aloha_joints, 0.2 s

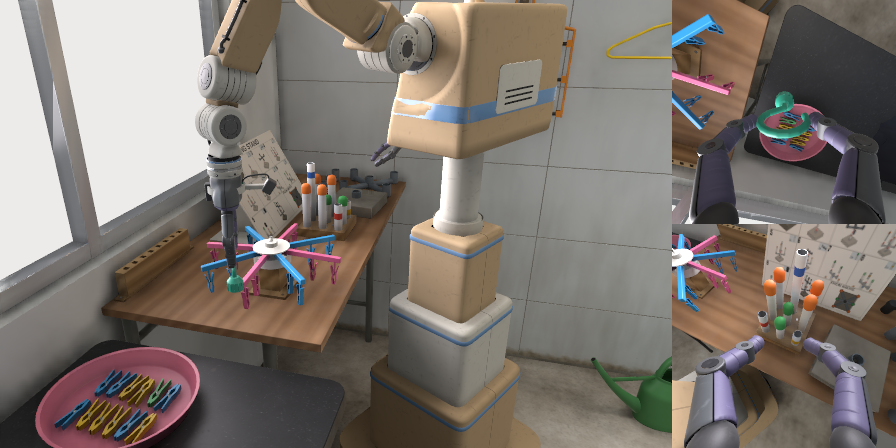R joints 29 44 -61 124 -30 -38 151, 357 -77 231, 46 61 -64, 80 -60 -1, 46, tips 0 -32 146, 0 31 147. L joints 3 123 -75 109 -16 15 58, 88 634 248, 0 0 -100, -80 59 0, 57, tips 0 37 145, 0 -37 146. Torso joints 679. Base. Camera -649 1083 648, 66 -64 -38, -70 -71 -1
[0.058, 2.147, -1.306, 1.896, -0.283, 0.258, 1.007, 0.45, 0.000, 0.037, 0.145, 0.000, -0.037, 0.146, 0.499, 0.767, -1.059, 2.161, -0.523, -0.667, 2.634, 0.37, 0.000, -0.032, 0.146, 0.000, 0.031, 0.147, 0.679, 0.000, 0.000, 0.000]

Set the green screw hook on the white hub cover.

[0.060, 2.142, -1.312, 1.888, -0.279, 0.262, 1.003, 0.33, 0.000, -0.002, 0.132, 0.000, 0.016, 0.121, 0.500, 0.761, -1.061, 2.164, -0.524, -0.677, 2.635, 0.37, 0.000, -0.032, 0.146, 0.000, 0.031, 0.146, 0.679, 0.018, -0.043, -0.098]
